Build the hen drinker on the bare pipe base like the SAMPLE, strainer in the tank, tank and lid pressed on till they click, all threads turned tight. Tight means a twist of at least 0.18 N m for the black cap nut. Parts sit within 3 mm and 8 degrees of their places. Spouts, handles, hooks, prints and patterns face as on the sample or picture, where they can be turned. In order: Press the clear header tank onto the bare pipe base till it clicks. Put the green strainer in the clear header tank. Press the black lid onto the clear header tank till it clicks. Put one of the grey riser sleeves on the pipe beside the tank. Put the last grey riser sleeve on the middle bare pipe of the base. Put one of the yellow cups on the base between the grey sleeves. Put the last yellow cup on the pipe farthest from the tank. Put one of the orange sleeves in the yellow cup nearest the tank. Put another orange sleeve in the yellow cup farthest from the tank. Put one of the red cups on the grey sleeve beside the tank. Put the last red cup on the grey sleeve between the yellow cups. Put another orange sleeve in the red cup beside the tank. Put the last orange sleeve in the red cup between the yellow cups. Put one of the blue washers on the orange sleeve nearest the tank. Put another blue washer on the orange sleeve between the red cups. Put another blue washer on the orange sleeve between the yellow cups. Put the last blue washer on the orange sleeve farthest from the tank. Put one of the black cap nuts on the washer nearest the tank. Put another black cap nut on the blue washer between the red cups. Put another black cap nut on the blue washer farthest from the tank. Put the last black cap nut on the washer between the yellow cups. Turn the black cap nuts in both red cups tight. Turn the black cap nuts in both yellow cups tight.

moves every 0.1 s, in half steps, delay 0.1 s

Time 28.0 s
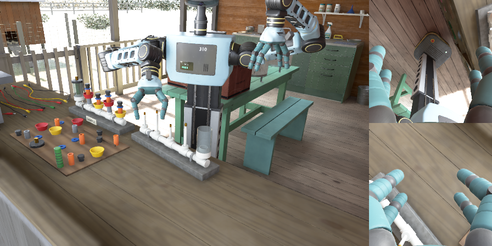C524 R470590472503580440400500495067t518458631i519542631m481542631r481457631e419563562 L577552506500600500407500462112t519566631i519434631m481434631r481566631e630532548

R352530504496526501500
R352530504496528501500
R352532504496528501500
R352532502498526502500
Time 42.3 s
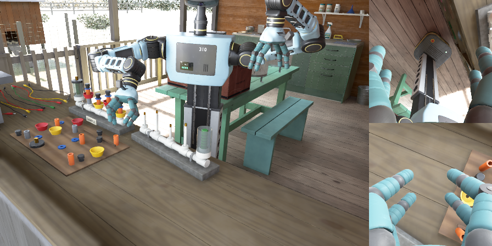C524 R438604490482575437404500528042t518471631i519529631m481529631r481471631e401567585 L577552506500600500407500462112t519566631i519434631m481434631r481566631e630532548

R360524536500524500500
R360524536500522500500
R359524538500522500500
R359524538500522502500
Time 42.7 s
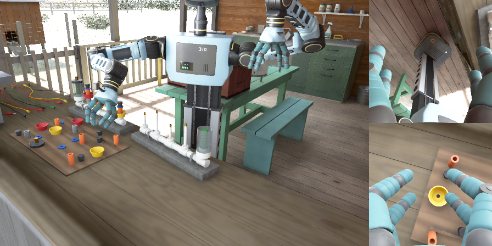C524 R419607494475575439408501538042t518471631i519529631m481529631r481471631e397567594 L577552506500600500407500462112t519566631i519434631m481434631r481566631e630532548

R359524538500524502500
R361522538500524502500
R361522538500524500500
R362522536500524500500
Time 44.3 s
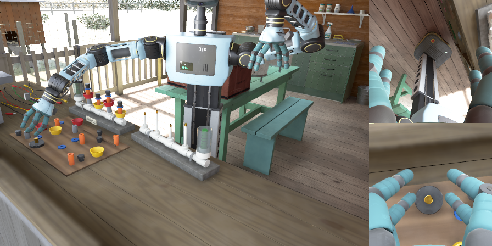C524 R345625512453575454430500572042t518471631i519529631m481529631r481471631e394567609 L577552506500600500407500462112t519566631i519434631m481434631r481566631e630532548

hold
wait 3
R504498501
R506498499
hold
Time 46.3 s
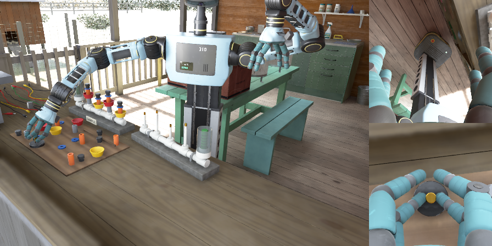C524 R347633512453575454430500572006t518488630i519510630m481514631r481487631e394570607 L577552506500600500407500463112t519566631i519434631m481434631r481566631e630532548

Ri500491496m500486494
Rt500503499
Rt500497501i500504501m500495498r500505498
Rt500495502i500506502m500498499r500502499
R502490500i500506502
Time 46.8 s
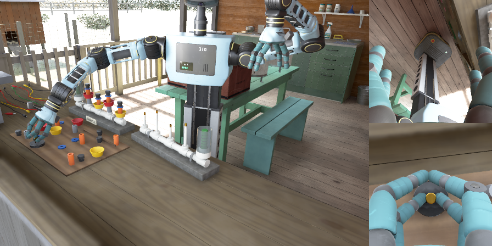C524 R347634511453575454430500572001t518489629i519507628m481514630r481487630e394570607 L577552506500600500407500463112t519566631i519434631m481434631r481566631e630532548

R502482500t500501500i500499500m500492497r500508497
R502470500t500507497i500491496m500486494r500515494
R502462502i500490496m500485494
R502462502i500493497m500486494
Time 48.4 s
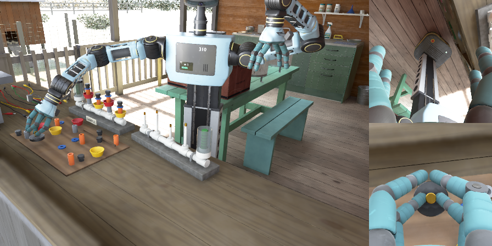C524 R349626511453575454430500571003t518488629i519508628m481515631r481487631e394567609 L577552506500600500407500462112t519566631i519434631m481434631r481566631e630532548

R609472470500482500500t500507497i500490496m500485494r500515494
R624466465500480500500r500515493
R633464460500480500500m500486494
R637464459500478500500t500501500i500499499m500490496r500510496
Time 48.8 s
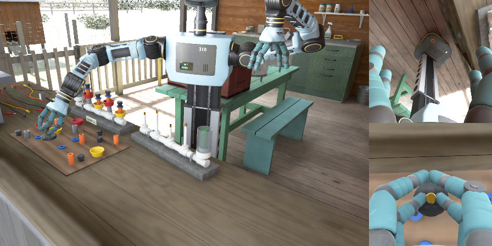C524 R366621506458575450423500564000t518492628i519504627m481514630r481488630e394567609 L577552506500600500407500462112t519566631i519434631m481434631r481566631e630532548

R639464460500478500500t500495502i500506502m500498499r500502499
R641464460500478498500e506502462
R639464460500478498500t500498501i500503501m500495498r500505498e507500457
R639464460500478498500t500504498i500495497m500488495r500511495e511502447
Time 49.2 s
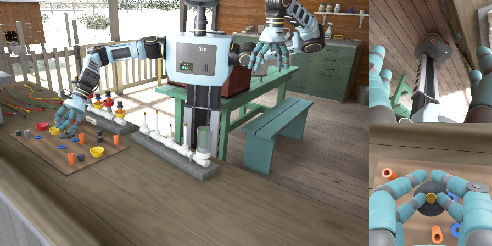C524 R388616499464575445416500555004t518488630i519508629m481515630r481487630e394567606 L577552506500600500407500463112t519566631i519434631m481434631r481566631e630532548

R639464460500476500500t500507497i500490496m500485494r500514494e514504444
R639464460498476500500i500491496r500514494e520504435
R639464460498478500500e523502431
R639464460500478498500t500497501i500504502m500495498r500505498
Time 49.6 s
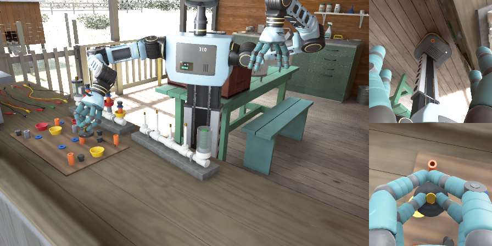C524 R410610492471575441410500544000t518491628i519504627m481513630r481487630e396567597 L577552506500600500407500463112t519566631i519434631m481434631r481566631e630532548

R639464460500478498500t500496502i500507503m500498500r500502500
R639464462500478500500r500502499
R639464462500478500500t500501499i500499499m500492497r500508497
R639464462500478500500t500506497i500491496m500485494r500515494
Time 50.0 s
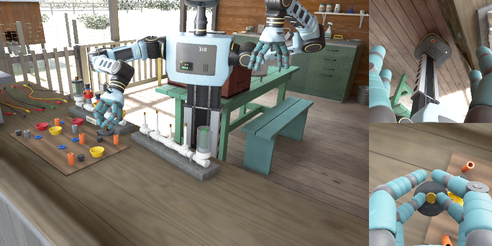C524 R432605486478575438406500533005t518488630i519509629m481515631r481487630e401568586 L577552506500600500407500463112t519566631i519434631m481434631r481566631e630532548

R639464462498476500500i500490495
R639464462498476500500i500493497m500486494r500514494
R639464462498478500500t500501500i500499500m500490496r500510496
R639464462500478498500t500496502i500506503m500498499r500502499
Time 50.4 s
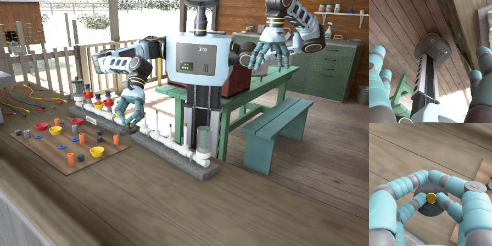C524 R455599479486575436402500521000t518492628i519504627m481514630r481488630e409567573 L577552506500600500407500463112t519566631i519434631m481434631r481566631e630532548

R639464462500478498500
R639464462500476500500t500498501i500503501m500495498r500505498
R638464464498478500500t500504498i500494497m500488495r500511495
R636462463498478500500t500507497i500490495m500485494r500514494
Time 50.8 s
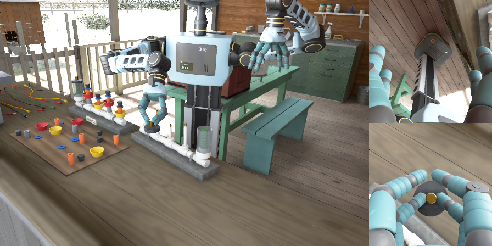C524 R480593472494576435400500508002t518489629i519508629m481514630r481487630e426564558 L577552506500600500407500463112t519566631i519434631m481434631r481566631e630532548

R636464463498478500500
R636464463498478500500t500503499i500495497
R638468464498476500500t500497501i500504501m500495498r500505498
R636470463498476498500t500495502i500506503m500498500r500502500
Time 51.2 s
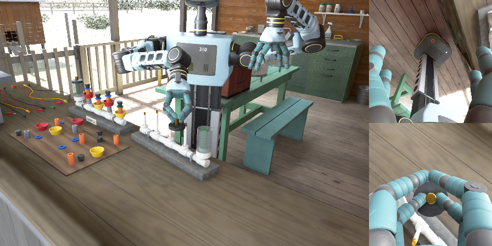C524 R499588467501576435400499498000t518492628i519504627m481514630r481487630e438561552 L577552506500600500407500463112t519566631i519434631m481434631r481566631e630532548

R621480466498480498500
R602488472498484498500t500501500i500498500m500492497r500508497
R572502480498488500500t500507498i500491496m500485494r500515494
R545510489498492500500t500507497i500490495
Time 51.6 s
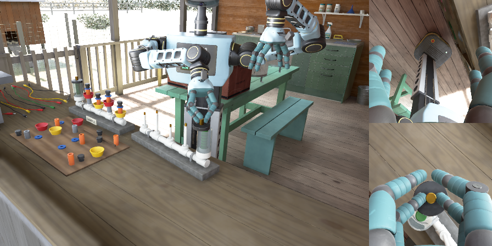C524 R519586461508576436401500487003t518489629i519508629m481514631r481487630e456557548 L577552506500600500407500462112t519566631i519434631m481434631r481566631e630532548

R521510496m500486494r500514494
Rt500500499i500499499m500490496r500510496
Rt500495502i500506502m500498499r500502499
hold
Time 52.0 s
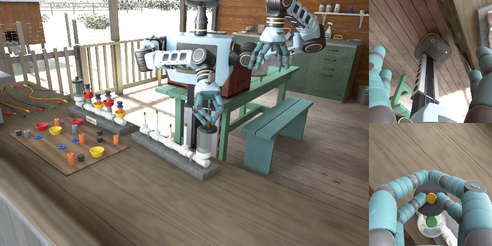C524 R523587460510576435401500485000t518491628i519505627m481514630r481487630e462557548 L577552506500600500407500463112t519566631i519434631m481434631r481566631e630532548

Rt500498501i500503501m500495498r500505498
Rt500504498i500495497m500488495r500511495
Rt500507497i500490496m500485494r500514494
Rr500514494
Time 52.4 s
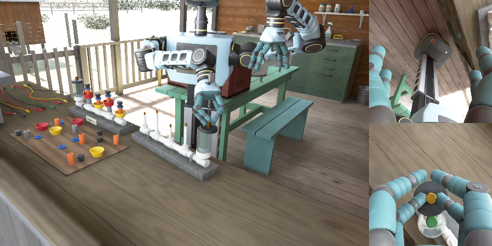C524 R523587460510576435401500485000t518490629i519506627m481514630r481487630e462557548 L577552506500600500407500462112t519566631i519434631m481434631r481566631e630532548

Ri500495498
R495498505t500497501i500504502m500495498r500505498
Rt500496502i500507503m500498500r500502500
hold
Rt500501500i500499500m500493498r500507498
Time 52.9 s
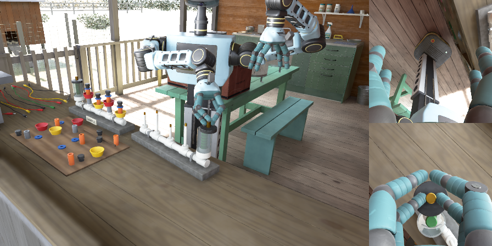C524 R523587460510576435401500485003t518489629i519508629m481514631r481486630e461557547 L577552506500600500407500463112t519566631i519434631m481434631r481566631e630532548

Rt500506497i500492496m500487494r500514494
Rt500507497i500490495m500485493r500515493
Rm500486494r500514494
Rt500501500i500497499m500489496r500511496
R497498505t500495502i500506502m500498499r500502499
R495500515
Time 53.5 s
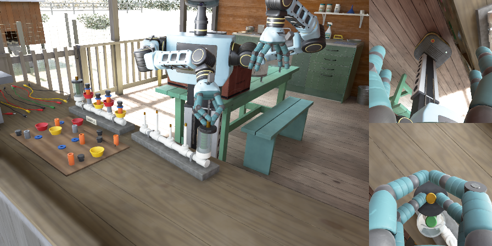C524 R523587460510576435401500485000t518492628i519505627m481513630r481487630e461557547 L577552506500600500407500463112t519566631i519434631m481434631r481566631e630532548

R495500525t500497501i500504502m500496499r500504499
R492502539t500503499i500496499m500490496r500510496
R493502545t500507497i500490496m500485494r500515494
R492504547
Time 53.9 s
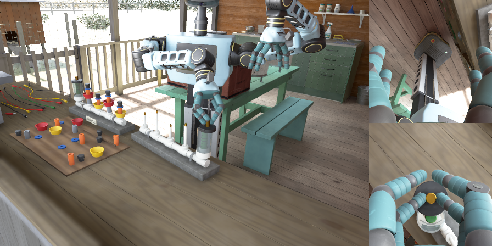C524 R522588464510575435401500485001t518490629i519507628m481514630r481487630e456558548 L577552506500600500407500462112t519566631i519434631m481434631r481566631e630532548

R493506542
R493508531t500498500i500502500m500493497r500507497
R496510522t500495502i500506502m500498499r500502499
R497512514t500496502
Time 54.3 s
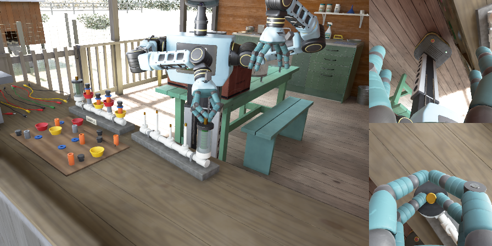C524 R521589469510575435401500485000t518491628i519505627m481514630r481487630e452559548 L577552506500600500407500463112t519566631i519434631m481434631r481566631e630532548

R498516508t500500501i500500501m500493497r500507497
R499518504t500506498i500492497m500487495r500513495
R497516504t500507497i500490496m500485494r500514494
R497514504r500514494
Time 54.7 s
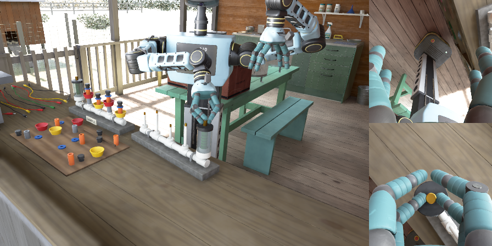C524 R521591470510576435401500485001t518490629i519507628m481514630r481487630e452560548 L577552506500600500407500462112t519566631i519434631m481434631r481566631e630532548

R497512504t500502499i500497498m500488495r500512495
R500512502t500495501i500506502m500498499r500502499
R498514500
R498518498t500497501i500504502m500497499r500504499
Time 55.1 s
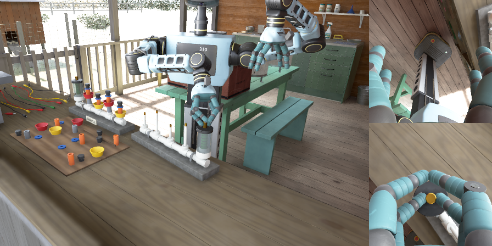C524 R521593471510575435401500485000t518490629i519506628m481514630r481487630e452562548 L577552506500600500407500462112t519566631i519434631m481434631r481566631e630532548

R499518496t500503499i500496498m500490496r500510496
R499520496t500507497i500490495m500486494r500514494
R499524496t500507498m500486495
R499526494t500504499i500494497r500514495
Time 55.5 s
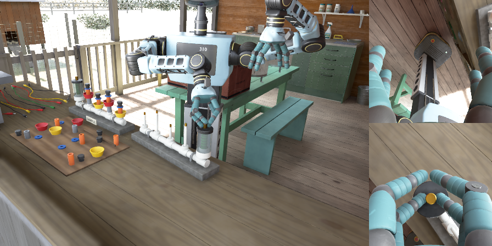C524 R521594470510575435401500485000t518491628i519505627m481514629r481487630e452562548 L577552506500600500407500463112t519566631i519434631m481434631r481566631e630532548

R497530493t500499501i500502501m500493498r500507498
Rt500495502i500506503m500498500r500502500
hold
Rt500499500i500501500m500493499r500506499
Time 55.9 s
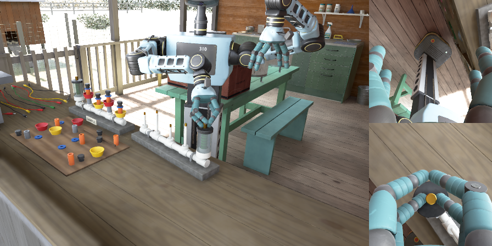C524 R521594470510575435401500484000t518490629i519506628m481514629r481487629e452562548 L577552507500600500407500463112t519566631i519434631m481434631r481566631e630532548

R497530493500500500500t500506497i500492496m500487496r500512496
Rt500507497i500490495m500486496r500513496
hold
Rt500501500i500498499m500489497r500510497
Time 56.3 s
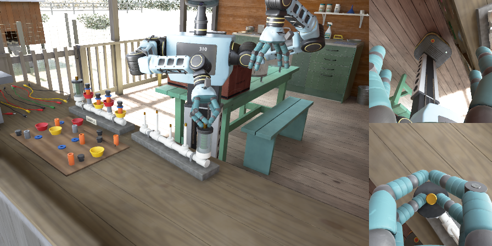C524 R521594470510575435401500484000t518491628i519504627m481514629r481488629e452562548 L577552507500600500407500463112t519566631i519434631m481434631r481566631e630532548

Rt500495502i500506503m500497501r500502501
Rt500496502
Rt500498501i500504501m500496500r500504500
R497526493t500504499i500495498m500490498r500510498
R496518497t500507497i500490495m500486496r500513496
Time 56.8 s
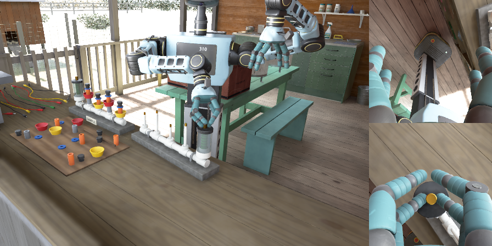C524 R521594470510575435401500484004t518488630i519509629m481514629r481488629e452562548 L577552507500600499407500463112t519566631i519434631m481434631r481566631e630532548

R496510499i500491496
R496502501r500513495
R495496503t500498501i500502501m500493499r500507499
R497492504t500495502i500506503m500498500r500502500
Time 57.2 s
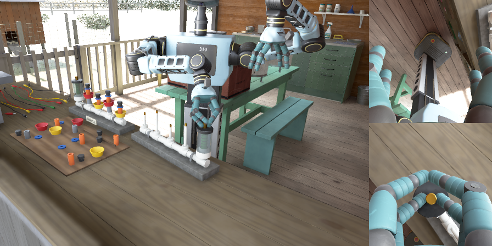C524 R521594470510576435401500484000t518492628i519504627m481514629r481487629e452562548 L577552506500600500407500462112t519566631i519434631m481434631r481566631e630532548

R497490504
Rt500500499i500501500m500493498r500507498
Rt500506497i500492496m500487495r500514494
Rt500507497i500490495m500486494r500515493
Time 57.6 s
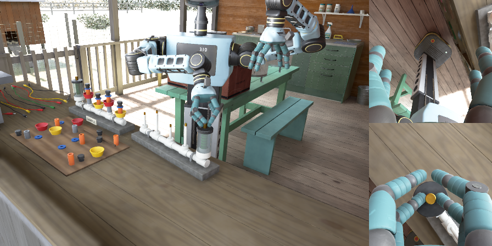C524 R521593470510575435401500484005t518488630i519509629m481514630r481486631e451561548 L577552505500600500407500462112t519566631i519434631m481434631r481566631e630532548

hold
Rt500502500i500497499m500489496r500513495
Rt500495502i500506502m500498499r500503499
Rt500494502i500507502m500500499r500502499
Rt500488503i500515504m500507501r500494501
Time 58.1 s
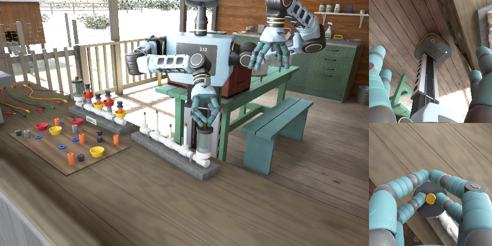C524 R521593470510575435401500484003t518488629i519508628m481514630r481486631e451561548 L577552506500600500407500462112t519566631i519434631m481434631r481566631e630532548

Rt500480502i500523503m500517501r500483501
Rt500478501i500525502m500521501r500479500
hold
Rm500510500
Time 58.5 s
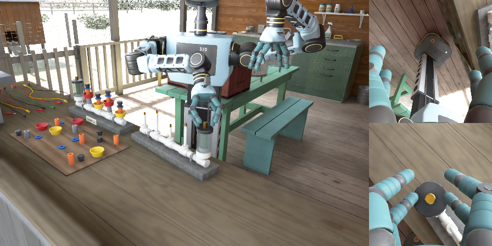C524 R521593470510575435401500484044t518468631i519529632m481529631r481470632e451561548 L577552506500600500407500463112t519566631i519434631m481434631r481566631e630532548

hold
Rr500498500
R497496505
R493486515
R482476529500504500500
